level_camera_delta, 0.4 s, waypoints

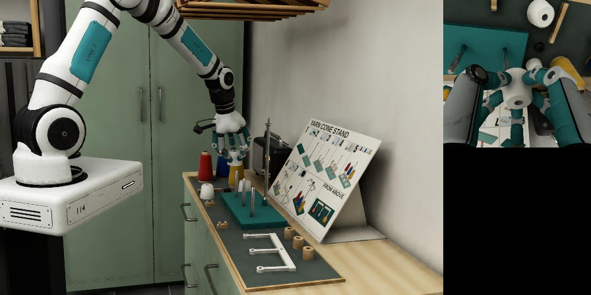R 44 300 1341, 20 96 20, 54 -28 80, 35, tips 0 -26 145, 24 -8 146, 15 20 145, -15 21 145, -23 -9 145. Base. Camera 463, 0 20 98, 100 -1 0

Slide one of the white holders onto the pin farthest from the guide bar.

R508509488499499500485t500522487i469511479m482474480r520474480l529511480 B500500500
